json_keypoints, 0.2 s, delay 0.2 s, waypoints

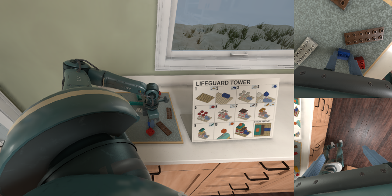R 384 -272 465, 0 0 -100, 0 -100 0, 110. L 308 393 27, 0 0 -100, -34 -94 0, 31. Base. Head 57 37. Camera 76 73 498, 43 67 -60, 84 -54 0
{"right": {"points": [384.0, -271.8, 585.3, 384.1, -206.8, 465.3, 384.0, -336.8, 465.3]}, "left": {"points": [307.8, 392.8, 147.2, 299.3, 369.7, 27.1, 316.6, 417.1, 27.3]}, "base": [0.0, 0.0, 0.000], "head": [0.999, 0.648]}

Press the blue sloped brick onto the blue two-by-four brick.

{"right": {"points": [384.1, -271.7, 585.7, 384.1, -206.8, 465.6, 384.1, -336.8, 465.7]}, "left": {"points": [306.8, 400.7, 167.2, 303.1, 390.9, 47.3, 309.8, 409.7, 47.2]}, "base": [-0.1, 0.0, 0.000]}
